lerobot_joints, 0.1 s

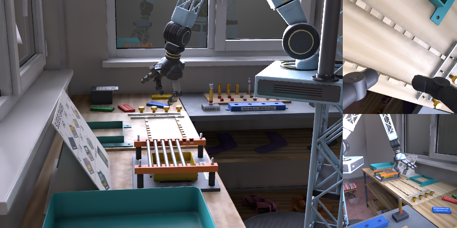R joints -9 27 14 132 -63 23 111, 568 134 168, 26 -15 -95, 82 -49 30, 46, tips 0 -43 169, 30 125 157, 0 26 160, -30 125 157. Torso joints 513. Base. Camera -197 1828 627, 38 -88 -28, -92 -40 0
{"j1.pos": -9.4, "j2.pos": 26.7, "j3.pos": 14.3, "j4.pos": 131.9, "j5.pos": -62.6, "j6.pos": 22.7, "j7.pos": 111.2, "grip.pos": 30, "thumb_x.pos": 0.0, "thumb_y.pos": -42.9, "thumb_z.pos": 169.0, "index_x.pos": 30.3, "index_y.pos": 124.8, "index_z.pos": 156.9, "middle_x.pos": 0.0, "middle_y.pos": 26.2, "middle_z.pos": 160.2, "ring_x.pos": -30.3, "ring_y.pos": 124.7, "ring_z.pos": 156.9, "t1.pos": 513.3, "forward.pos": 0.0, "left.pos": 0.0, "turn_left.pos": 0.0}

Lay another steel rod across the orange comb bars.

{"j1.pos": -4.8, "j2.pos": 28.9, "j3.pos": 10.6, "j4.pos": 126.6, "j5.pos": -43.9, "j6.pos": 22.8, "j7.pos": 93.9, "grip.pos": 22, "thumb_x.pos": 0.0, "thumb_y.pos": -33.0, "thumb_z.pos": 157.9, "index_x.pos": 30.3, "index_y.pos": 125.0, "index_z.pos": 156.8, "middle_x.pos": 0.0, "middle_y.pos": 21.9, "middle_z.pos": 160.2, "ring_x.pos": -30.3, "ring_y.pos": 124.8, "ring_z.pos": 156.9, "t1.pos": 513.2, "forward.pos": 0.0, "left.pos": 0.0, "turn_left.pos": 0.0}
